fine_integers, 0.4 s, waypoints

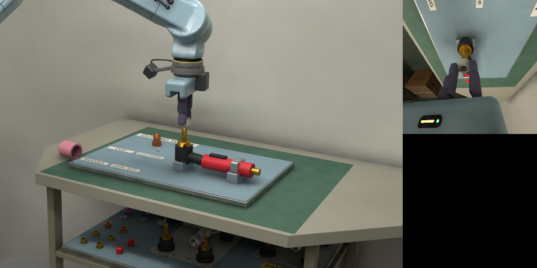R 479 -402 128, 1 0 -100, 98 18 1, 21. Camera -591 -971 443, 86 43 -28, 45 -89 4
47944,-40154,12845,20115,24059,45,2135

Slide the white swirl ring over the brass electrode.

47964,-40193,12598,20122,24055,21,11
